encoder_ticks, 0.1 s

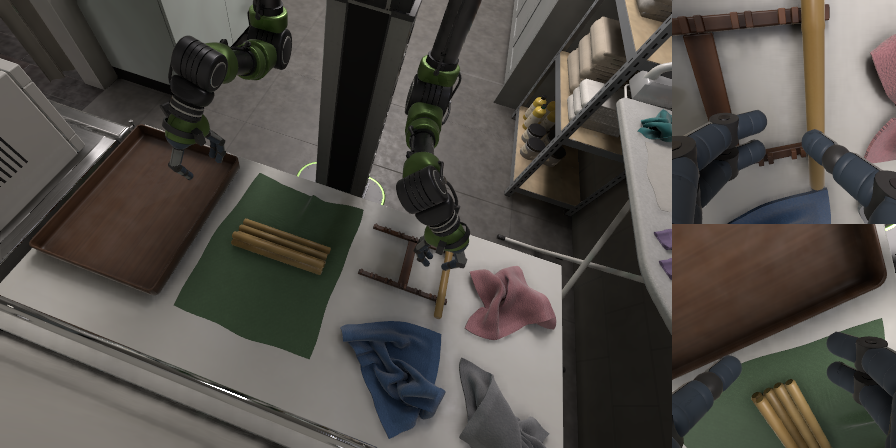R joints -3 -2 124 -15 -84 -160, 482 -227 999, 0 0 -100, -94 35 0, 60, tips 0 -39 145, 12 38 147, -12 38 147. L joints 6 0 106 -48 -87 -113, 483 369 929, 5 19 -98, 19 96 20, 24, tips 0 21 145, 12 -20 147, -12 -20 146. Torso joints 709. Base. Camera 864 177 1628, -48 -8 -87, -32 94 9
2013,2023,3459,1880,1087,224,60,0,-39,145,12,38,147,-12,38,147,2112,2053,3250,1498,1056,768,24,0,21,145,12,-20,147,-12,-20,146,709,0,0,2048

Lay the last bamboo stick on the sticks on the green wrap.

2013,2023,3459,1880,1087,224,60,0,-39,145,12,38,146,-12,38,146,2161,2074,3185,1472,1048,833,24,0,21,145,12,-21,147,-12,-20,146,709,0,0,2048
